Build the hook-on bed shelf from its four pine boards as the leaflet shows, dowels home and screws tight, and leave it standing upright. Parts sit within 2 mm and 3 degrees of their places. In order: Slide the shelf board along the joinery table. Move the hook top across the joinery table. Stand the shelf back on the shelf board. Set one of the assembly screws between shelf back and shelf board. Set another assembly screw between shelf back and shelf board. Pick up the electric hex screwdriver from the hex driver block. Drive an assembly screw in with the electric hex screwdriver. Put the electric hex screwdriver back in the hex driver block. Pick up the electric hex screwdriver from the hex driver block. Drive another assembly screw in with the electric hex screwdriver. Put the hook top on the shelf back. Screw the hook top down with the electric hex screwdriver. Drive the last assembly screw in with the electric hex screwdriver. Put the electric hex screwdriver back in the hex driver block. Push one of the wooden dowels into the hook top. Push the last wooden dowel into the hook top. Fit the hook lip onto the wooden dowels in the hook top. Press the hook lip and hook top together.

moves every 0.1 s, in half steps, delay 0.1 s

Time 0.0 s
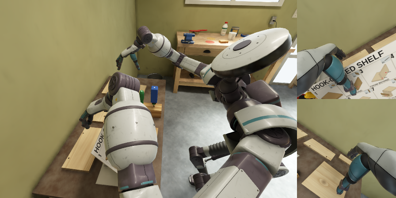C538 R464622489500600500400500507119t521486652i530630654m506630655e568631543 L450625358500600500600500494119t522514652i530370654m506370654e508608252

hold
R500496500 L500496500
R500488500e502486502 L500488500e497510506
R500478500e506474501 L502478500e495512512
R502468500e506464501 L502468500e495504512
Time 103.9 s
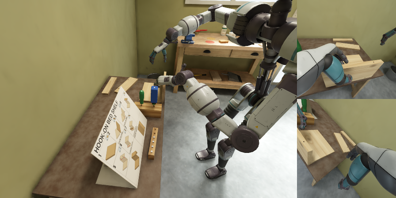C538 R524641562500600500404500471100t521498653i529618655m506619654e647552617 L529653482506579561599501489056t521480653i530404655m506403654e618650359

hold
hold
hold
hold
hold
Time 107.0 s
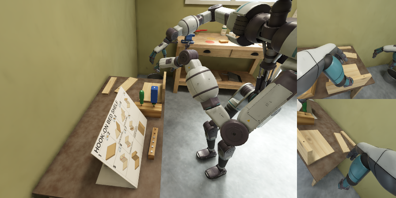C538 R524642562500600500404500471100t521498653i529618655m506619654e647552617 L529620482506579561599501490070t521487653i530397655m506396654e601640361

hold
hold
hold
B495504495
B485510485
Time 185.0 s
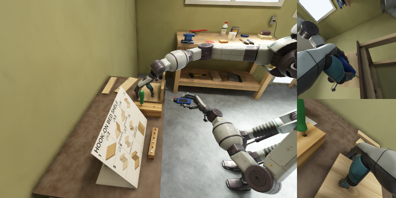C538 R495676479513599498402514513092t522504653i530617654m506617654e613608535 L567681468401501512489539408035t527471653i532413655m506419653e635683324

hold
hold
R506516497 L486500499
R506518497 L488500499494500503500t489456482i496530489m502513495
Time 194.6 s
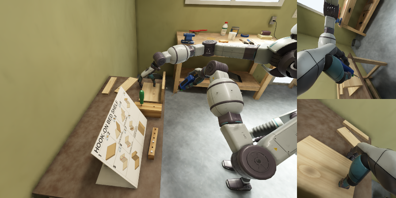C538 R499676515514599497402514512090t521503653i530613654m506614655e626607552 L562632453450585515479505402028t522467653i532422653m505414654e594627318

L400450457487506471500
L400454459488506473500
L400456461488506473500
Ri500499501 L400456461488506473500
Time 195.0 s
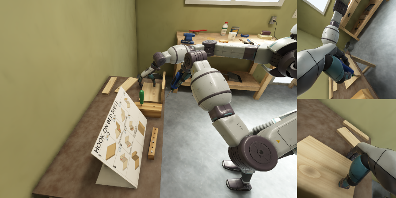C538 R499676515514599497402514512090t521503653i530613654m506613655e626607552 L545624445467594511475502403028t522467653i532422653m505414654e590619321

Rm500499500 L400456461486506475500
L402460462486508475500
L406468464486506477500e472434569
L421494473488504483500e479448558
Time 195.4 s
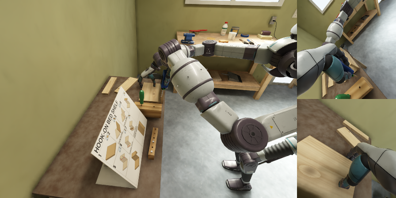C538 R499676515514599497402514512090t521502653i530613655m506613655e626607552 L525615436487599504469500405028t522467653i532422653m504414654e584608333

Ri500499500 L440518483491502489500
Rt502501500 L461534491
Ri500499499 L476534498
L488528501
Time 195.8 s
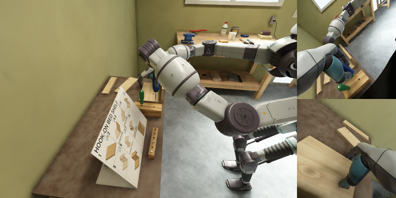C538 R499676515514599497402514512090t521502653i530613655m506613655e626607552 L513617432498600499466498406028t522467653i532422653m504414654e580601344

L494516503
hold
hold
hold
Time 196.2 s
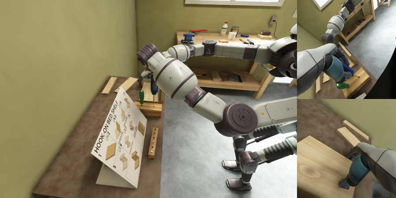C538 R499676515514599497402514512090t521502653i530613654m506613655e626607552 L511621432497600498466497406028t522467653i532422653m504414654e580603344

L500502500
L500504498
Rt502502500m500500499 L502506498
L502508498500500502500
Rt502502501 L502512498
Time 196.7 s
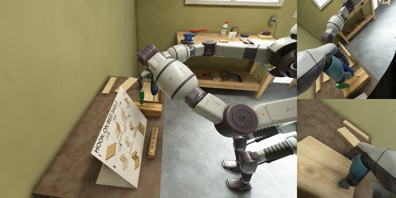C538 R499676515514599497402514512090t521502653i530613654m506613654e626607552 L512622431497600498466497406028t522467653i532422653m504414654e581603344

L502514498
Ri500499501m501499501 L500514498
L498512500
L498508500
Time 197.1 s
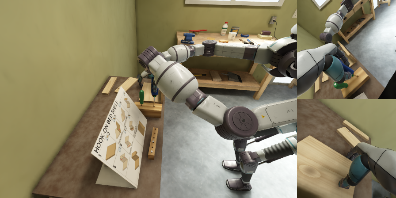C538 R500676515514599497402514512090t521503653i530613654m506614654e626607552 L512625431496600498466497406028t522467653i532422653m504414654e581606342

Rm500499500 L500506500
L500504500
L500506500
Rm499499500
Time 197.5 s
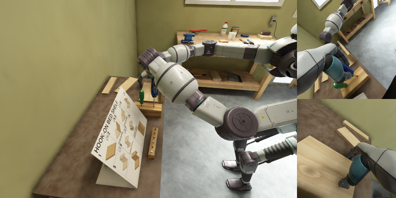C538 R500676515514599497402514512090t521503654i530613655m506614654e626607552 L512626431496600498466497406028t522467653i532422653m504414654e581606342

Rt502501500 L498506500498500500500
hold
Lt506459484i497521492
Ri500498499
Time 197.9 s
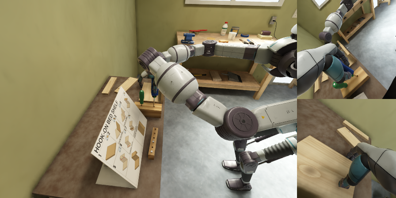C538 R500676515514599497402514512090t521503653i530614655m506614654e626607552 L512626431495600498466496406028t522467653i532422653m504414654e581606342

L498510498
L498514500
L498526500
L496538500
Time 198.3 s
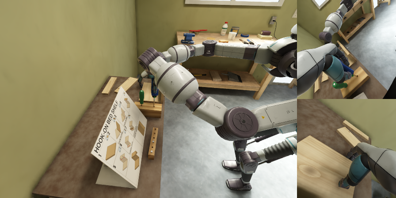C538 R500676515514599497402514512090t521503653i530613654m506614654e626607552 L512626431495600498466497406028t522467653i532422653m504414654e581606342

L496556498t505458482i498522491m502517494
Rt501500500i500498501m500498500 L494572497e507528489
L492582497
L494538499
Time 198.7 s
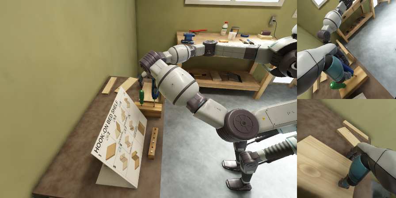C538 R500676515513599497402513512090t522502653i530613654m506613655e626607552 L513634431495600497466496406028t522466652i532422653m504413654e582610341

Ri500501500m500501500 L502518500
Rt501505500m500502500 L502512500
L498508500
L496506500
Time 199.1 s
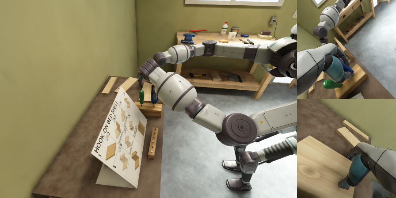C538 R500676515513599497402514512091t522501653i530613655m505613654e626607552 L512640431496600498466497406028t521466652i532422653m504413655e583614341

Rt500504501 L498502500
hold
Rt500505501
hold
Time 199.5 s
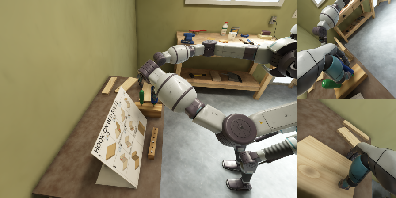C538 R500676515514599497402514512091t522501653i530613655m505613654e626607552 L512641431496600498466497406028t521466652i532422653m504413655e583614341

L498502500t504467488i497518493m502515495
Rt501505501 Lt501487497i499507498m501506499
Rt501506501 Lt500501500i500499500m501500500
Lm500499500
Li500499500
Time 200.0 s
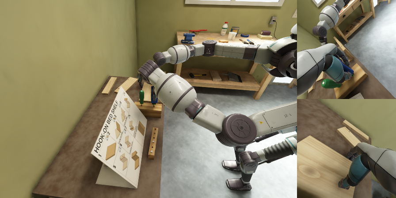C538 R500676515514599497402514512091t521502653i530613655m505613654e626607552 L512641431496600498466497406031t521468653i533421653m504412655e583614341

Lt500500499m500500499
Lt500502500i500498500m500498500
Rt501506501 Lt500508500i499492500m501495499
Lt500511500i499485501m502491499
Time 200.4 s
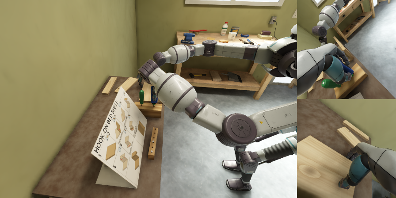C538 R500676515514599497402514512090t521502653i530613655m505613654e626607552 L512641431496600497466496406037t521471652i533418653m504408655e583613341

Lt500511501i497481501m502490500
L498502500i498490501m501494500
Rt501506500 Lm500499500
Lm500502500
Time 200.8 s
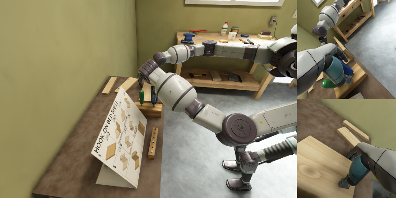C538 R500676515514599497402514512090t521502654i530613655m505613654e626607552 L512641431495600497466496406060t521481653i530402654m505400654e583613341

Lm500503500
Rt501507500
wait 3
Rt501507501
L498502500500498500500
L498502500500496500500
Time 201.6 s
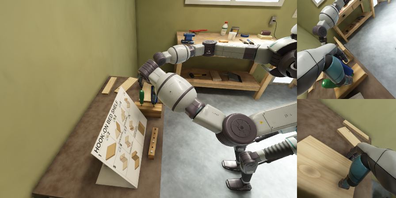C538 R500676515514599497402514512091t521502653i530613655m505613654e626607552 L512641431495600497467496406059t521482653i530403654m505403654e583614340

Rt501508501 L496502502502492498500
L496502502502490498500
L494502503502486498500
L494502503500482498500
